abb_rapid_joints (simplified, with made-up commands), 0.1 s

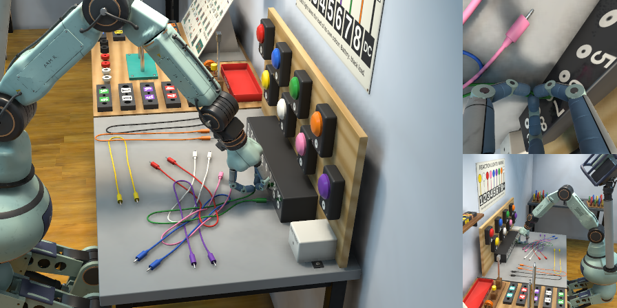R joints 14 26 103 37 15 -47, 579 -114 34, 46 1 -89, 89 1 46, 15, tips 0 -25 134, 8 -7 133, -8 -7 133. Torso joints 105. Base. Camera 201 -1495 988, 18 84 -52, 98 -19 4
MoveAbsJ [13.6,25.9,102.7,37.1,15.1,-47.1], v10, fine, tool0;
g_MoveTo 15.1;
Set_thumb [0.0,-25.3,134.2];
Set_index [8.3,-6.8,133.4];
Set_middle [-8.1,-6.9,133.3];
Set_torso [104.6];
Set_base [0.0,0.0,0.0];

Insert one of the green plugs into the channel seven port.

MoveAbsJ [13.2,27.3,99.5,33.1,16.0,-42.7], v200, fine, tool0;
g_MoveTo 3.5;
Set_thumb [0.0,-23.3,133.7];
Set_index [-3.5,-0.6,129.0];
Set_middle [3.7,-0.4,128.8];
Set_base [-0.2,0.0,0.0];
